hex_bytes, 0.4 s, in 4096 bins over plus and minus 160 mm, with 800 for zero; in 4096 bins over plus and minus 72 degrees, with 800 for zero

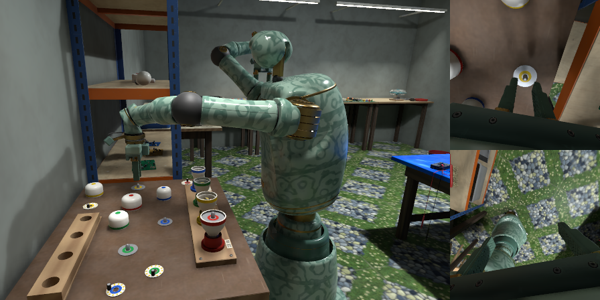R 202 75 1553, 0 100 -1, 65 1 76, 110. L -306 362 941, 0 100 0, -14 0 99, 26. Base. Camera 411, 0 27 96, 100 -2 0

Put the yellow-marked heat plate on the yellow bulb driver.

800800800800800800000807807945800800800C2F800800800
